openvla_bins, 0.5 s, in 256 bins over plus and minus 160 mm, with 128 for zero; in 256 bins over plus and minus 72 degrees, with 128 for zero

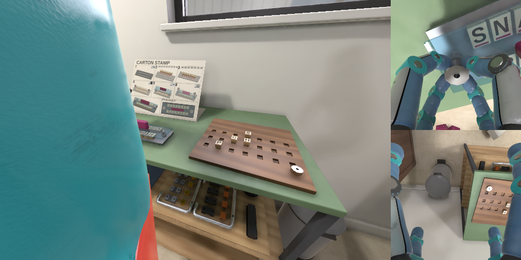R 377 -107 -57, 0 87 50, -50 -43 75, 126, tips 0 -73 123, 72 0 123, 0 72 123, -72 0 123. L -341 -42 554, 0 87 50, 100 -4 6, 19, tips 0 17 123, 15 0 122, 0 -16 122, -17 0 123. Base. Head 60 30. Camera 289, 0 -87 -50

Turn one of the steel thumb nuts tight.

128 128 128 128 128 128 255 128 128 128 128 128 128 128 128 128 128 128 128 128 128 127 129 216 178 9 128 128 128 128 128 128 128 128 127 128 128 128 128 128 128 128 128
